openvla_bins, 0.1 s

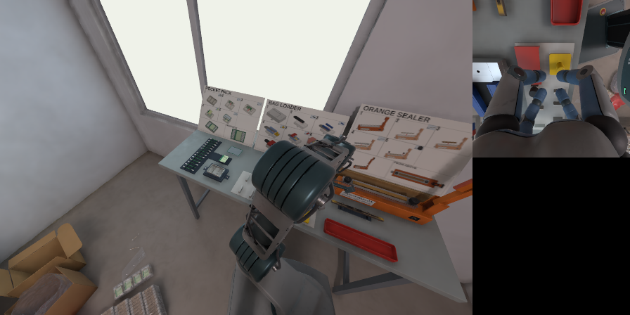R 286 168 640, 0 70 72, -95 23 -22, 34, tips 0 -26 157, 27 0 157, 0 26 157, -26 0 157. Base. Camera 1521, 0 -70 -71

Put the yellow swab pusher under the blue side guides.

128 132 124 128 128 128 54 128 128 128 128 128 128 128 128 128 128 128 128 128 128 128
